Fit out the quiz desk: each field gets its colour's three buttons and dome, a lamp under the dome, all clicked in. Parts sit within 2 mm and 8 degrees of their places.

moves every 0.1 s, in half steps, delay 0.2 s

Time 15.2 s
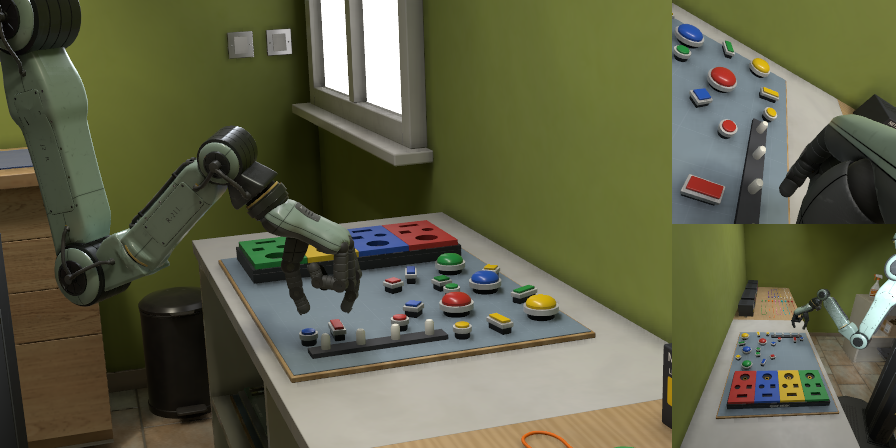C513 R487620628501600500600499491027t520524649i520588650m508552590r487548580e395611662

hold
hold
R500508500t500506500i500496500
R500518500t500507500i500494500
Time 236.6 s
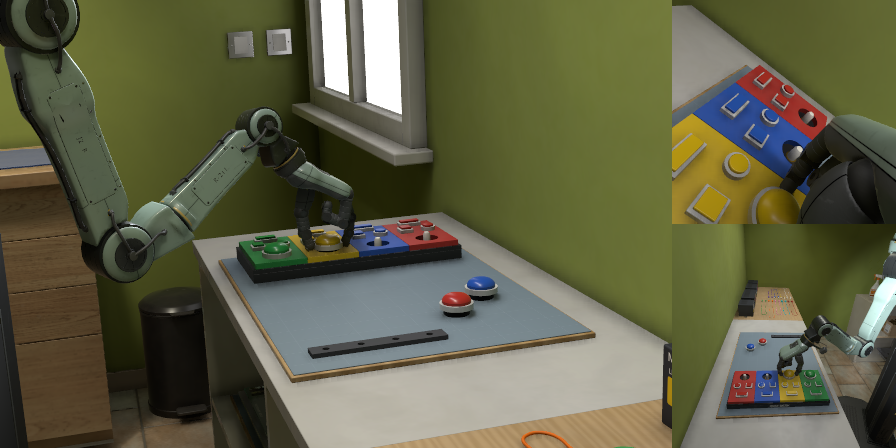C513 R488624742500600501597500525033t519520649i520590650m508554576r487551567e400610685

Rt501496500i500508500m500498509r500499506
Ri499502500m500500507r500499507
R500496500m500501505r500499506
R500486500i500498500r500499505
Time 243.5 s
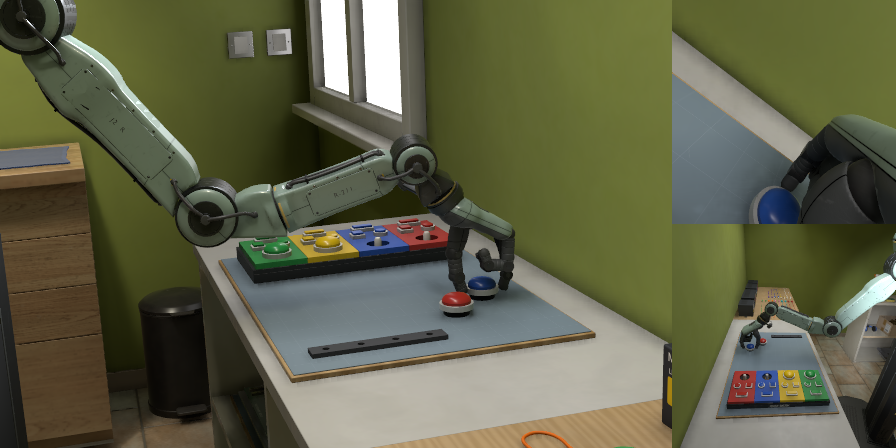C513 R554633687500600500597500525034t520520649i520594650m508552589r487548580e441592672

R500496500t500504499i500494499
R500484500t501514497i502486497m500500497r500500497
R497468503t502523495i503477495m500499496r500500496
R486446519498500499500t502526494i503476494m500500496
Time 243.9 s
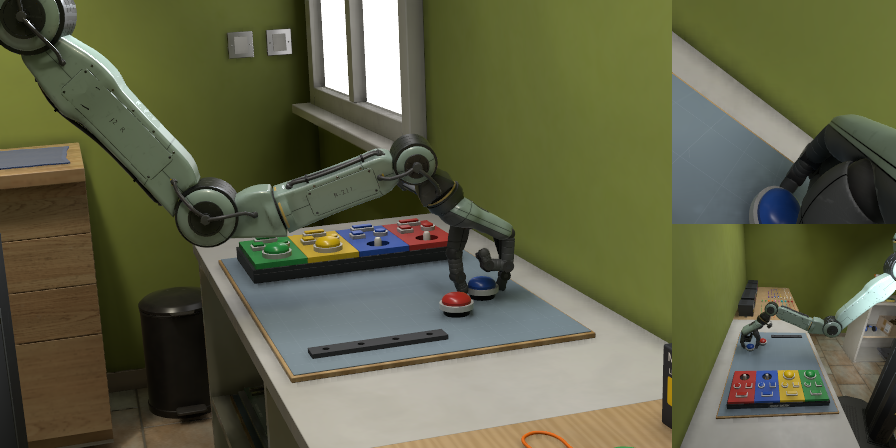C513 R554633687500600500597500525031t520522649i520590650m508552589r487548580e441592672

R475430539496500499500t502526494i503474494m500500496r500500497
R460438561494500498500m500500496r500500497
R448454581494500500500m500500496r500500497
R439472591492500500500m500500496r500501497
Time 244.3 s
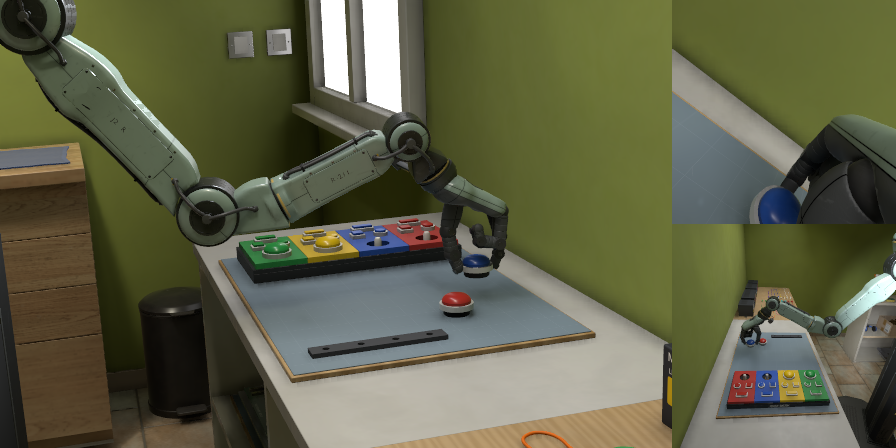C513 R551622691501600499597499525028t520523648i519589650m508552584r487548575e441592674

R438484595490500499500
R436494596490500499500t501526494m500500497r500501497
R436500596492500500500
R436502596492500500500m500501498r500501497
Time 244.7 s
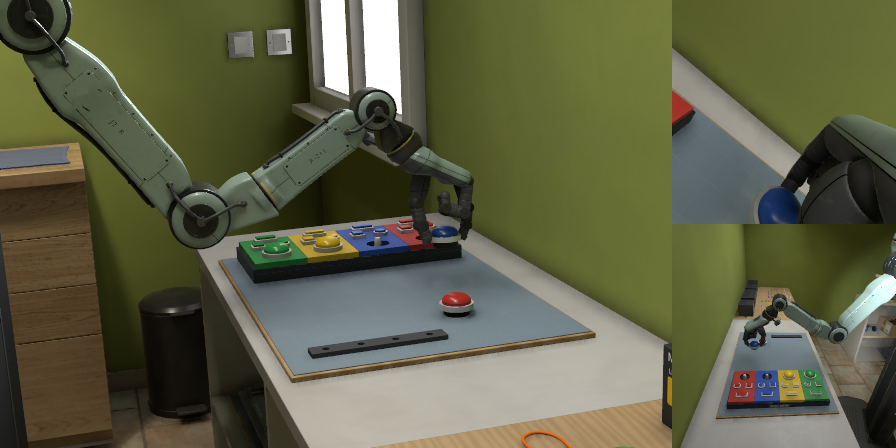C513 R539615710503600493597499525028t520523648i519589650m508552579r487549571e434596683

R438500595492500500500
R438500595492500498500m500502498r500502499
R439504591494500498500
R447512579496500501500
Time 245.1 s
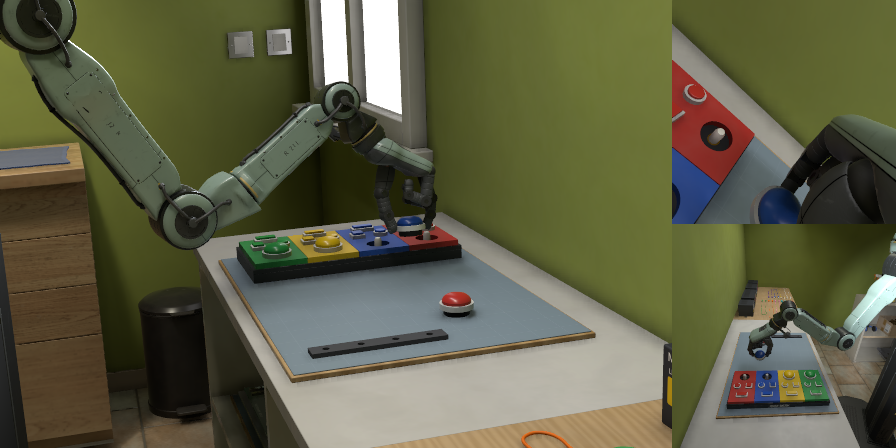C513 R525614731504599486597500525029t520523648i519589650m508553577r487551568e427598693

R460520561
R477526537
R490524514500498500500
R498514501
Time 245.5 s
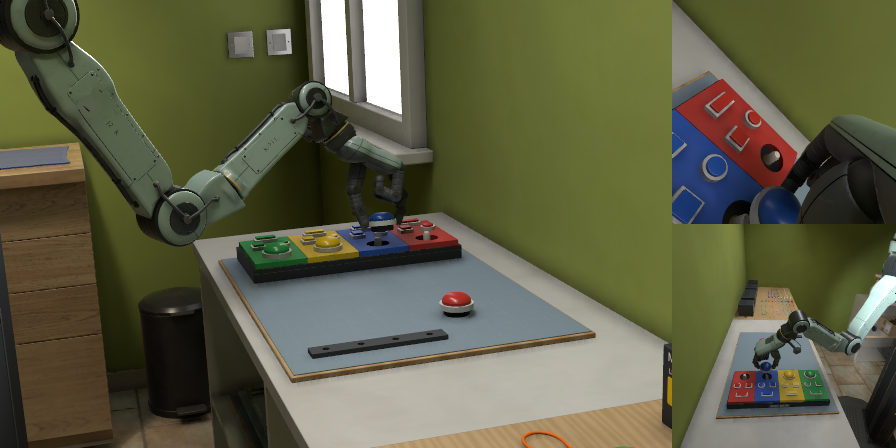C513 R513617748504598482597500524029t520523648i519589650m508555575r487552568e421599701

hold
hold
R501506498502500501500
R499512498
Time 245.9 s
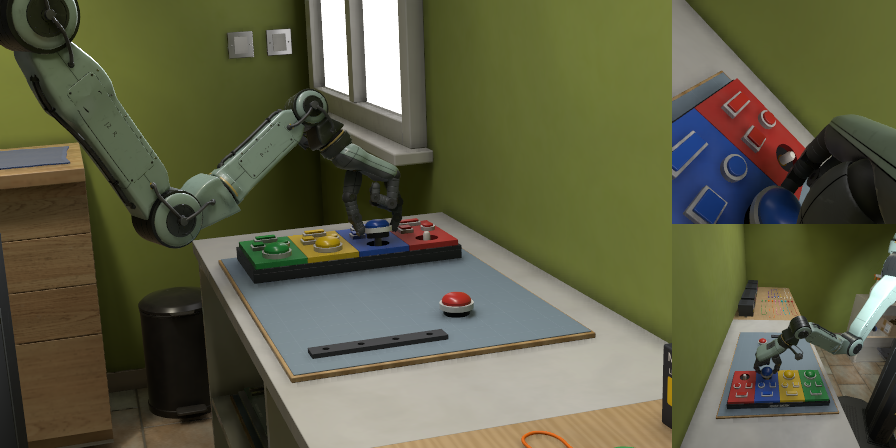C513 R512620750505598482597500525029t520523648i519589650m508555575r487552568e419600701

R499514498502500501500
R498512499
R500508500506500502500
R501504498512500503500
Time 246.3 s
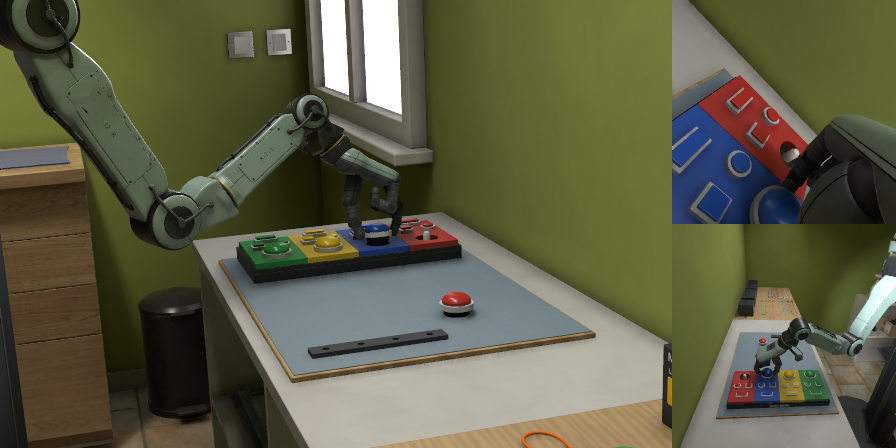C513 R512623750504598483597500525029t520523648i519589650m508555575r487552568e419600700

R502504492521500506500
R503504490528500506500
R502500492520500503500
hold
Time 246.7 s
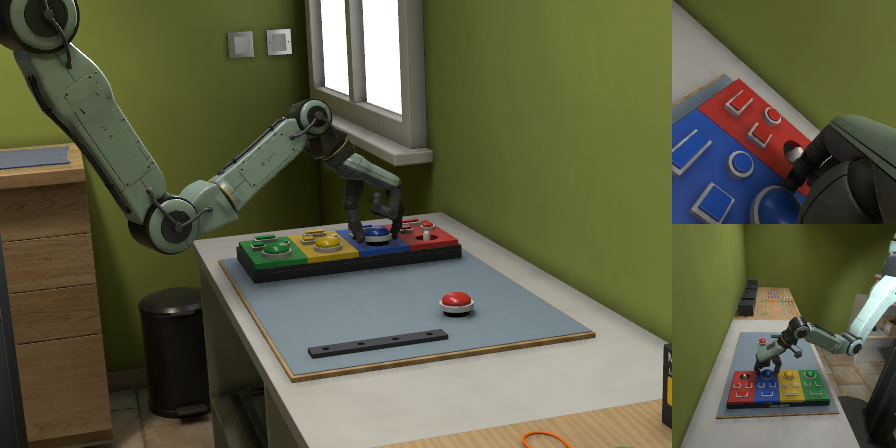C513 R512624749501600495597500525029t520523648i519589650m508555575r487552568e418601697

hold
hold
R500502500t500519496i503480496
Rt500507499i501493499
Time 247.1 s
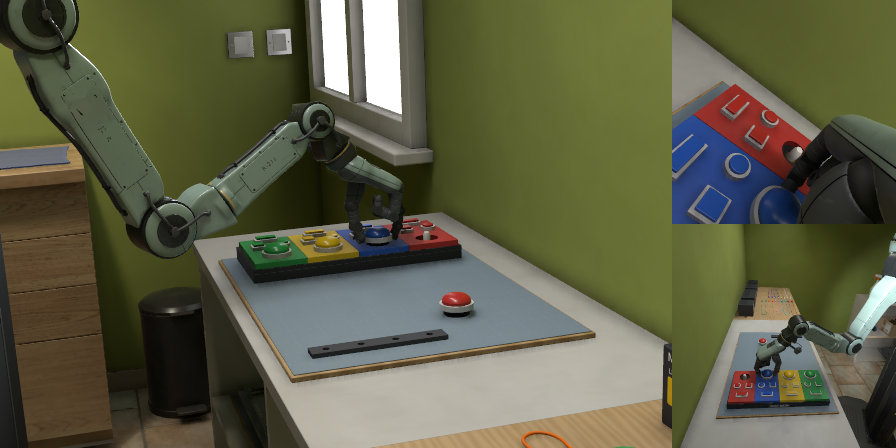C513 R512624749500600501597500525029t520523648i519589650m508555575r487552568e418602694

Rt500499500i500501500
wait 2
Rt500499500i500501500
Rt500497500i500502500
Rt500493500i500507500m500499504r500498503
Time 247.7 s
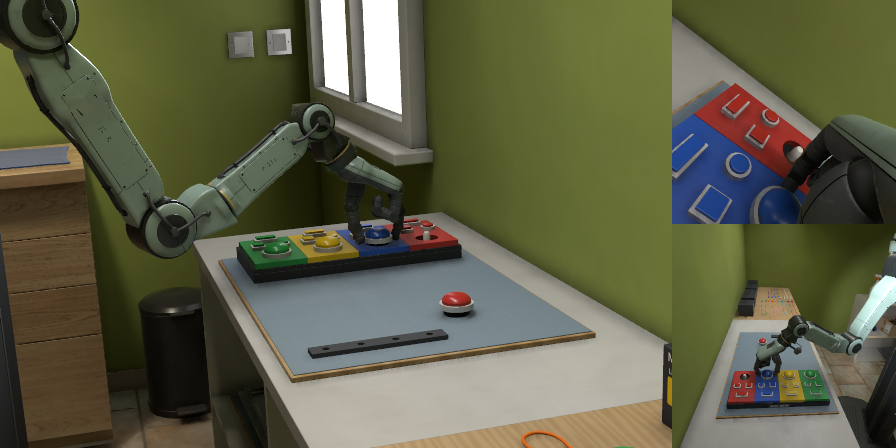C513 R512624749500600501597500525033t519521648i519591650m508555575r487552568e418602694

Rm500499507r500499506
Rm500500507r500499506
R500498500m500500507r500499506
R500488500m500499506r500498505
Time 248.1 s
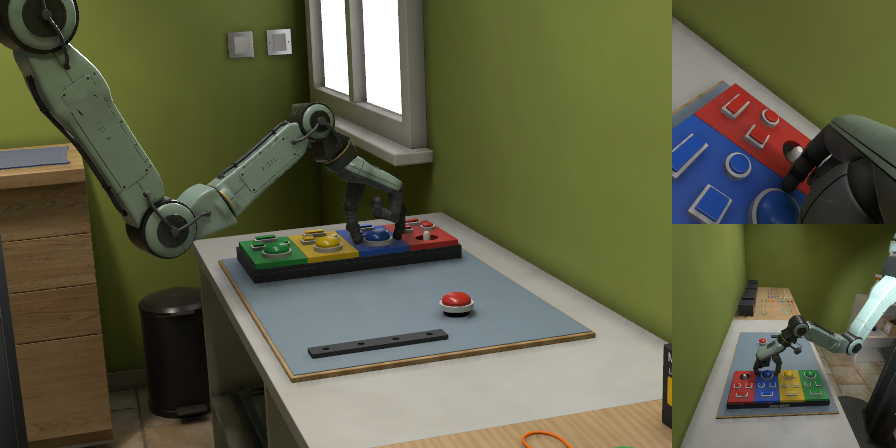C513 R512624749500600501597500525041t519515648i519597650m508553579r487550571e418602694

R498476499m500499505r500498504
R492468498499500504500r500499503
R485468496498500506500m500500502
R472476490497500510500
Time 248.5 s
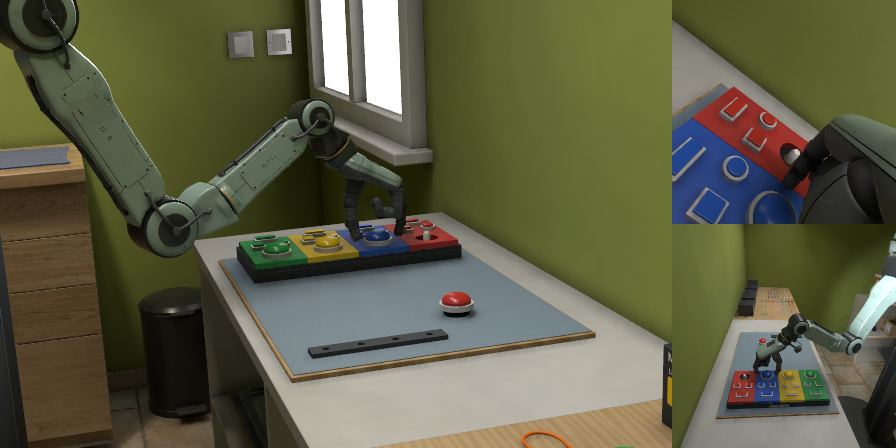C513 R512622749500600501597500525043t519514648i519598650m508553588r487548578e418602695

R464484488496500513500
R466492488496500513500
R474498491495500509500
R485506496496500505500
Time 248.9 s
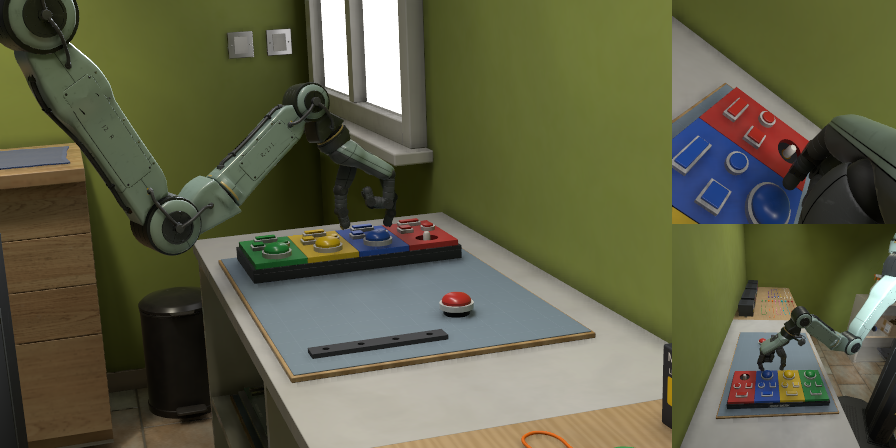C513 R506616747494600499597506525043t519514648i519598650m508553590r487548580e419601695

R496514499
R502522499
R502528499
R501536498i501502500
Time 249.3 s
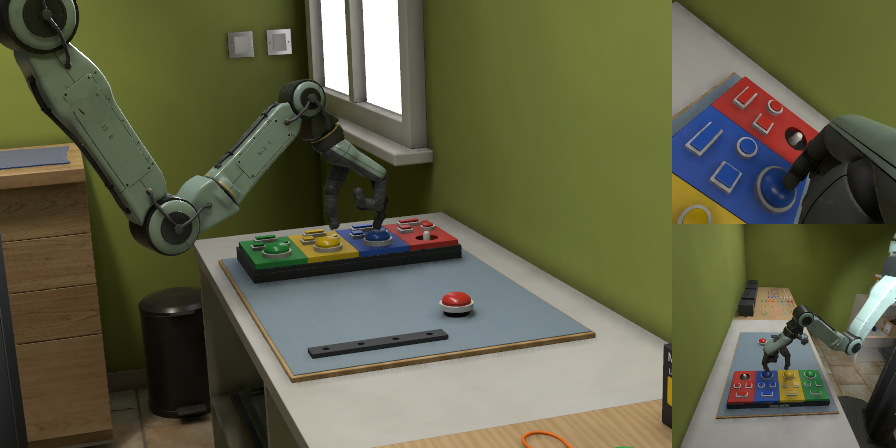C513 R502617746490599497596511525042t519514648i519597650m508553590r487548580e419602695

R501544496
R499542496i501504501
R497538497i500506502
R494524498i500508502
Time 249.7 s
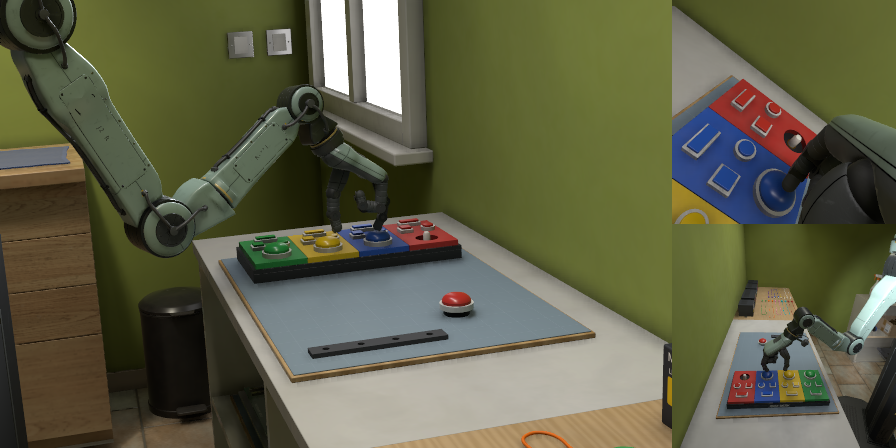C513 R503618746493600499597507525040t519514648i520593648m508553590r487548580e417602694

R492508498i500509502
R496496499i500508501
R500488500i500507501
R500486500i500503500
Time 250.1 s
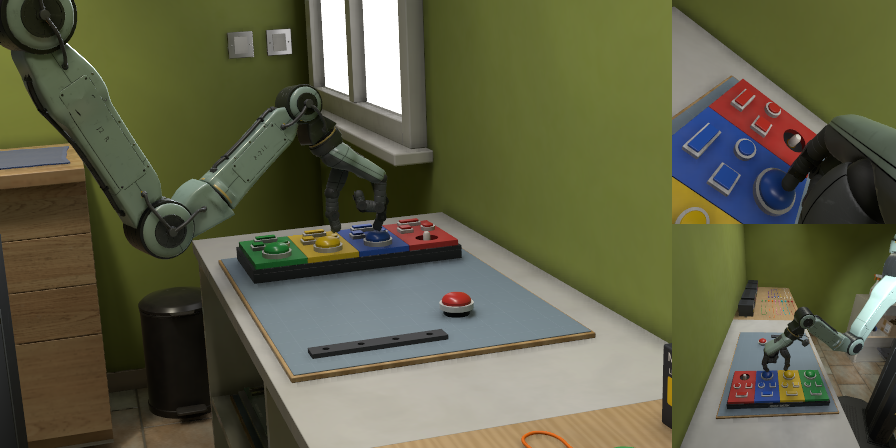C513 R502618746492600498597508525042t519514648i520597650m508553590r487548580e417603694

Ri500497499
Ri500495499
hold
hold
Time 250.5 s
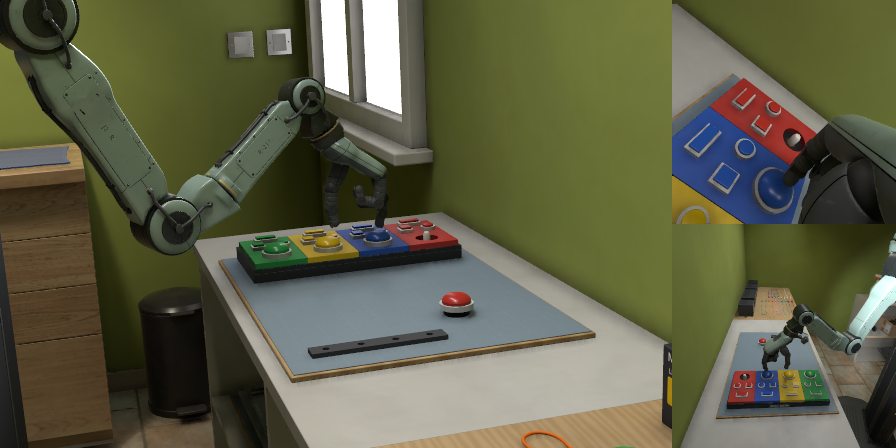C513 R502616746489599497596511525044t519514648i520602650m508553590r487548580e419601696

hold
R504490493t500497500i500503500
R510484480t500493500i500507500
R523486455t500490500i500510500
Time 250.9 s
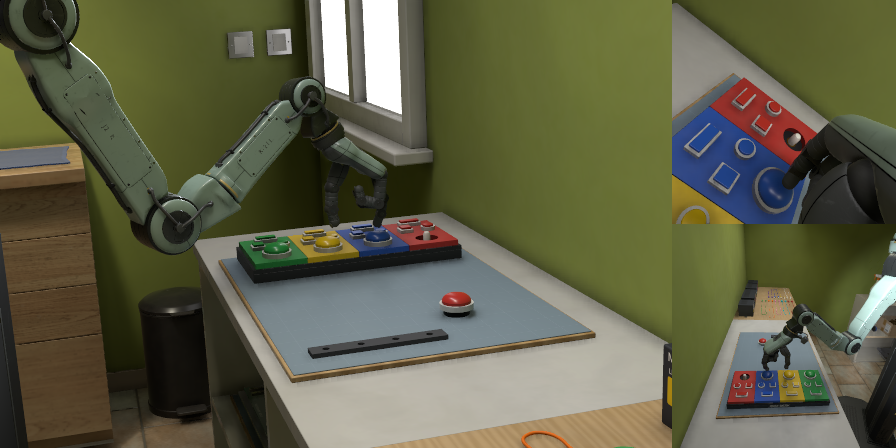C513 R502616746489599497596511525043t519514648i520598650m508553590r487548580e419601696

R534490431
R543494414502500499500
R545498407501500496500
R545500405502500494500
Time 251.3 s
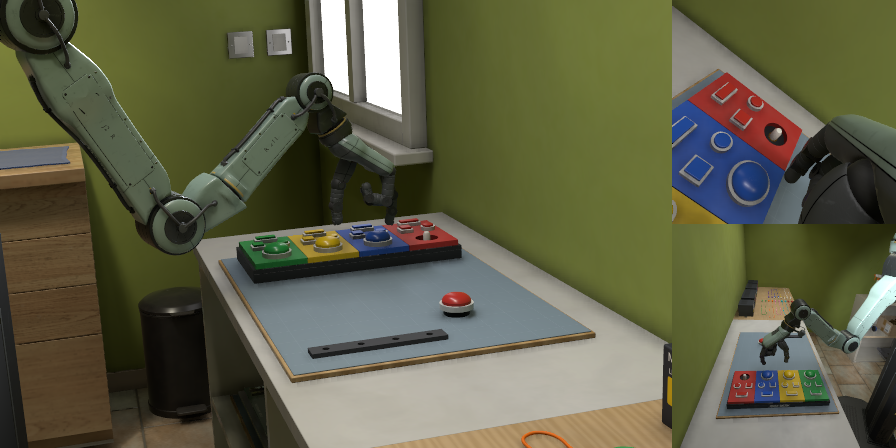C513 R507613736489599497596511525057t519505648i520608650m508553590r487548580e422601693

R545500405502500494500
R545502405
R545502405499500496500
R547500407500500494500
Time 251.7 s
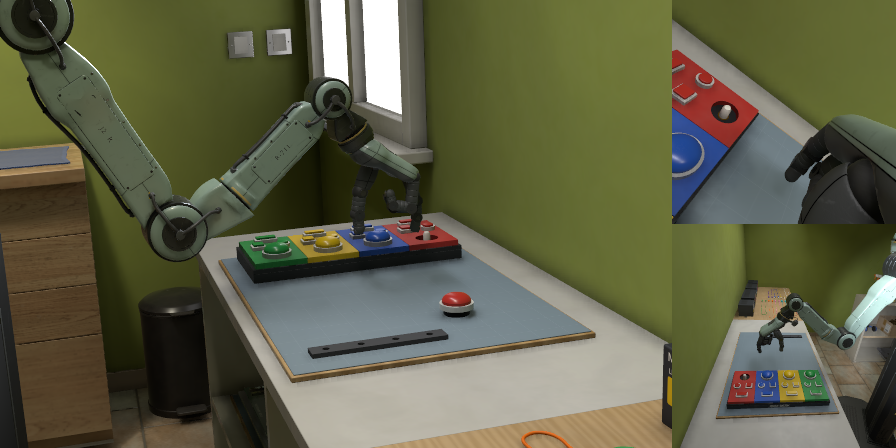C513 R517612716492600499597508525058t519504648i520609650m508553590r487548580e425601684

R545498407502500494500
R545500407502500494500
R545504405500502494500
R545508407500502494500
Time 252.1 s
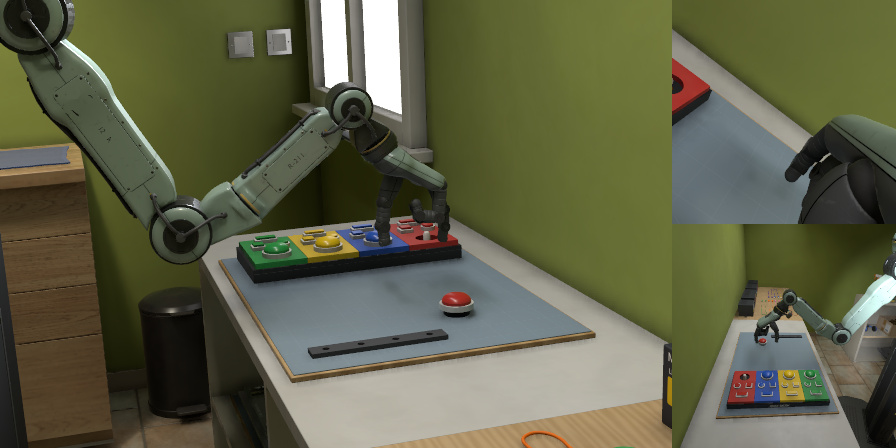C513 R527612695496600500597504525058t519504648i520609650m508553590r487548580e429600675

R543518412501500496500
R534534431
R524542451499500498500
R512540472
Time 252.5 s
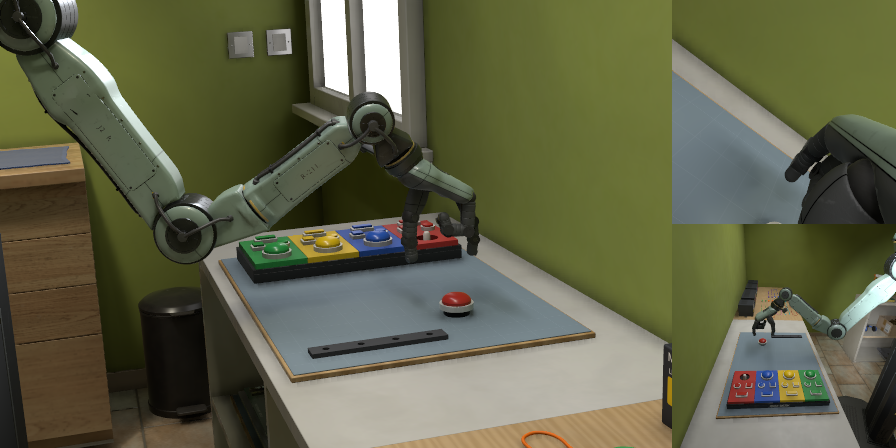C513 R537615674499600501597501525058t519504648i520609650m508553590r487548580e434597666

R503528490
R500514500
hold
hold
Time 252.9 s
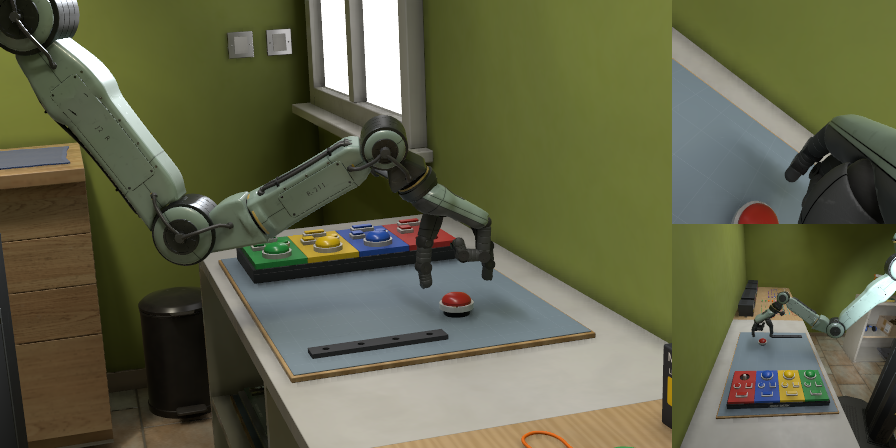C513 R541623667499600500597501525058t519504648i520609650m508553590r487548580e434597664

R499508502t500504500i500497500
R500518500t500507500i500494500
R500526500501500498500t500507500
R500528500t500506500i499494500
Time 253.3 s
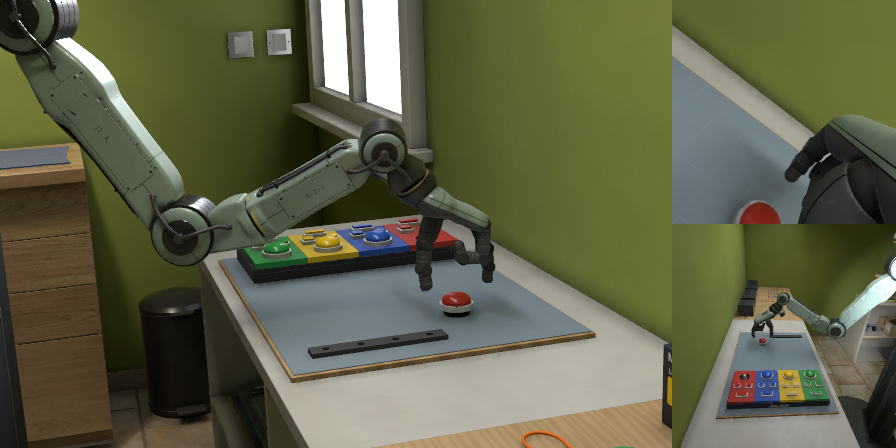C513 R541624667500600500597500525057t519504648i520608650m508553590r487548580e433598664

R498528499t500505500i499494500
R498524499t500505500i500495500
R500518500t500505500i500495500
R500512500t500504500i500495500
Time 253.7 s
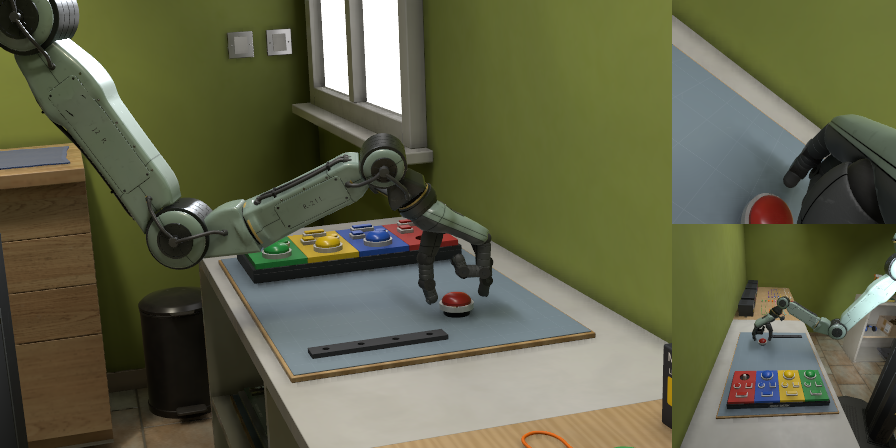C513 R541630667500600500597500525045t519513648i519600650m508553590r487548580e431599664

R500506500t500504500i500495500
Rt500504500i500495500
Ri500495500
Rt500503500i500495500
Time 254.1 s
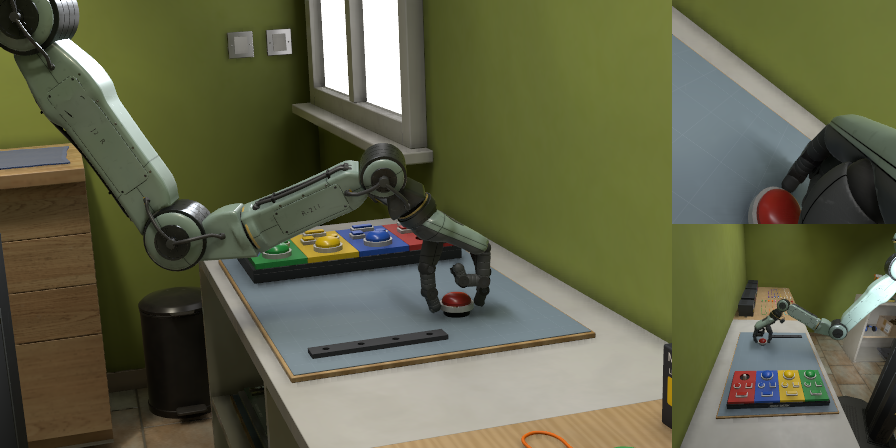C513 R541633667500600500597500525036t519518648i519594650m508553590r487548580e430599664

Rt500503500i500495500
Rt501503500i501496500
Rt501513499i502488498m500500497r500500497
Rt502522496i503479495m500499496r500500496
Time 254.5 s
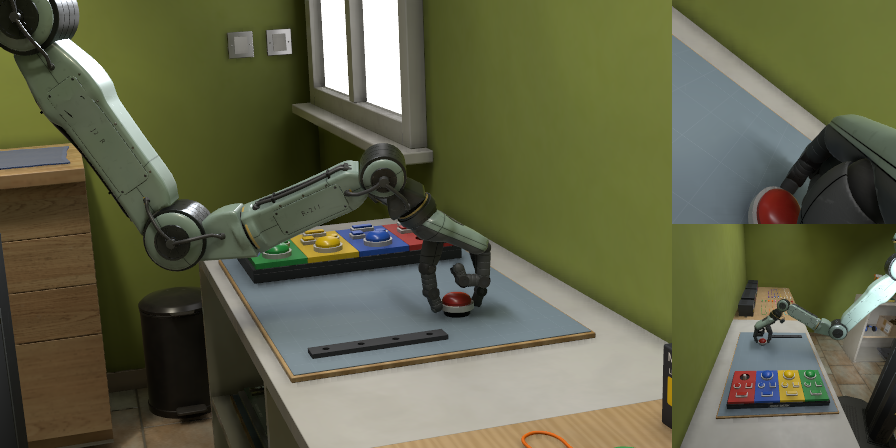C513 R541633667500600500597499525031t519520649i519589650m508553590r487548580e430599664

R500498500t502525495i503476494m500500496
R499488502t502527494i503474494m500500496r500500496
R501472504m500500496
R500450516m500500496r500500497
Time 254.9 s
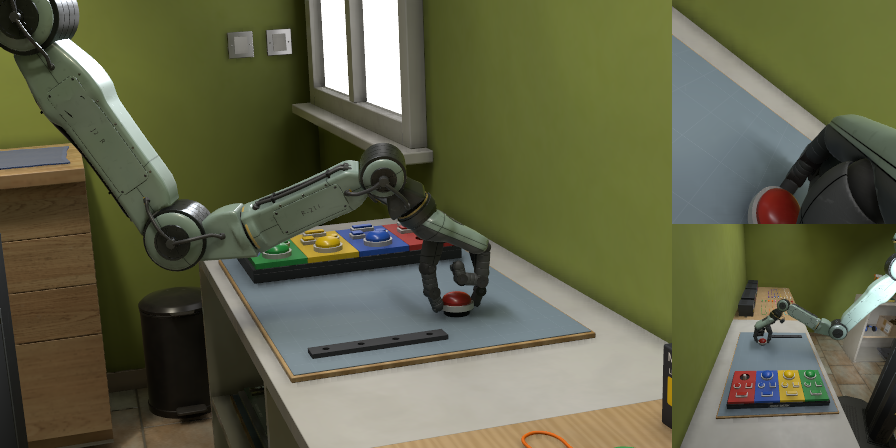C513 R541633667500600500597500525029t519522649i520587650m508552585r487548576e430599664

R497436534m500500496r500501497
R495438561496500501500
R496450582494500500500m500500496r500501497
R496466596494500498500
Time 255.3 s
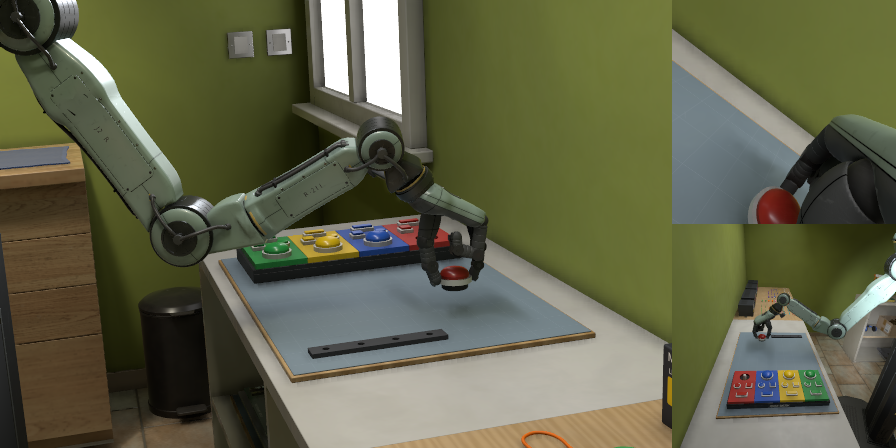C513 R540621673501600500597499525028t519523649i519587650m508552580r487549571e432598665

R497480601494500498500m500501498r500501498
R494492602494500500500
R494498604494500498500m500501499r500502499
R494500604494500498500
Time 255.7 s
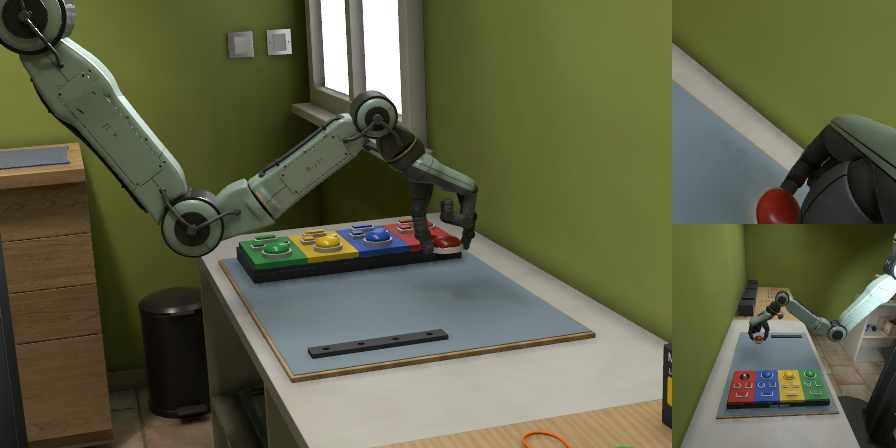C513 R540614694502600495597500525029t519523649i519587650m508553576r487550569e434597675

R496500605494500498500
R496498605492500498500
R494500604492500498500
R494500602494500498500
